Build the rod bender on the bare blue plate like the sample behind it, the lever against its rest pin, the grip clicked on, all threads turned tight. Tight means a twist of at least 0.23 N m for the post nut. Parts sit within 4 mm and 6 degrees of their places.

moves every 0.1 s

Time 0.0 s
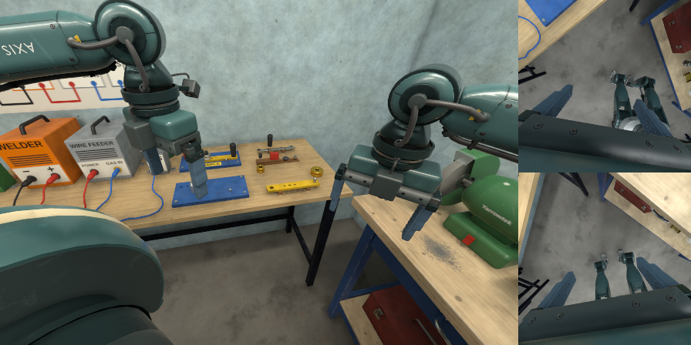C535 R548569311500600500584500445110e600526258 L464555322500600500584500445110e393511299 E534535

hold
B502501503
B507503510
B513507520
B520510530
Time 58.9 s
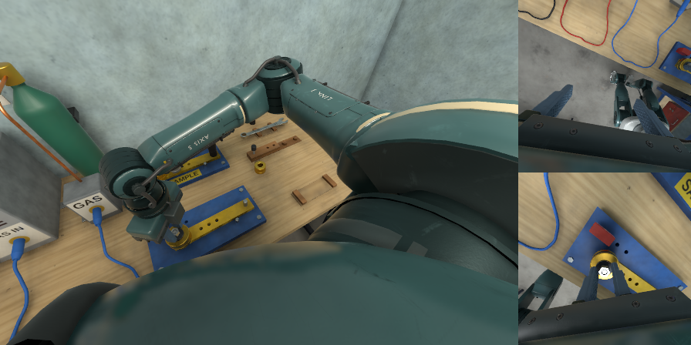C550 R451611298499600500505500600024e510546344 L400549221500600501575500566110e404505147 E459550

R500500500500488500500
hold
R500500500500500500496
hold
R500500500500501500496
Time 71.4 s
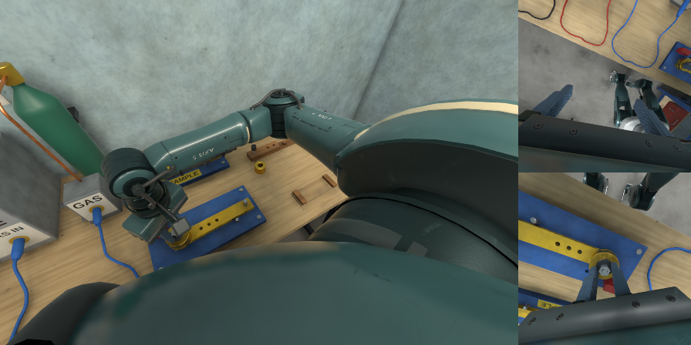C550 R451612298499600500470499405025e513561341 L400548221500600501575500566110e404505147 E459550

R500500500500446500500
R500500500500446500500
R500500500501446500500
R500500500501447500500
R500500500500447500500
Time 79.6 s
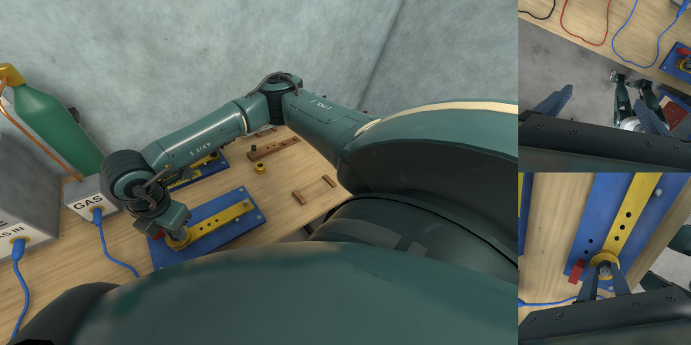C550 R451613298500600500597500475025e512553343 L400549221500600501575500566110e404505147 E459550

R500499500500446500500
R500500500500447500500
R500500500500446500500
R500500500500446500500
R500500500500446500500
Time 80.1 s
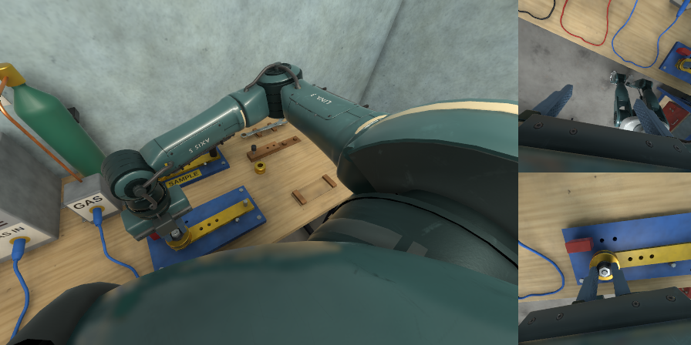C550 R451613298500600500579500561025e511549344 L400549221500600501575500566110e404505147 E459550

R499500500500446500500
R500500500501447500500
R500500500501450500500
R500499500500468500500
hold
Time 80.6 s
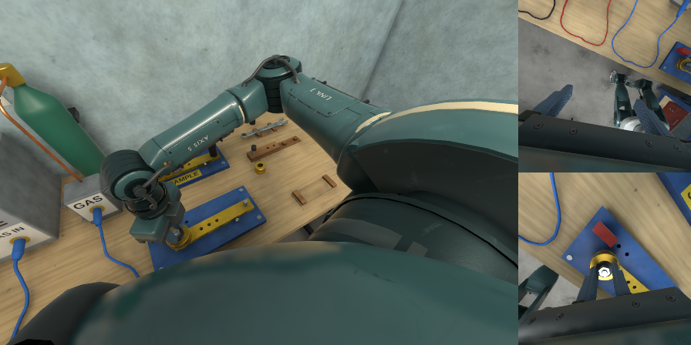C550 R451613298499600500505500600025e510546344 L400549221500600501575500566110e404505147 E459550

R500500500
R500500500500500500496
hold
R500500500500500500496
hold
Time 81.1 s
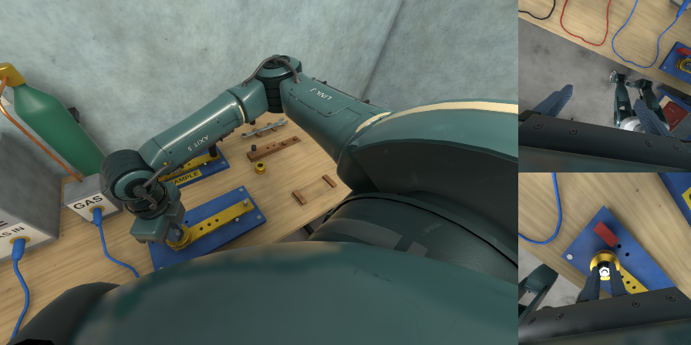C550 R451613298499600500503500600017e510546344 L400549221500600501575500566110e404505147 E459550

R500500501500501500496
hold
R500500501500504500500
R500500501500521500500
R500500501500540500500
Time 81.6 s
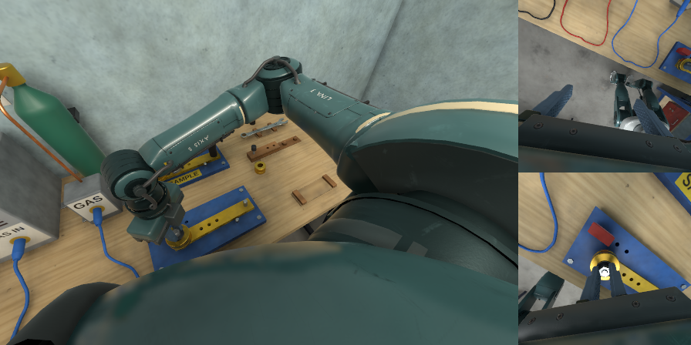C550 R451613298499600500525500597017e510547344 L400549221500600501575500566110e404505147 E459550

R500501501500549500500
R500501500500551500500
R500501500500552500500
R500501500500552500500e501504500
R500501500500551500500
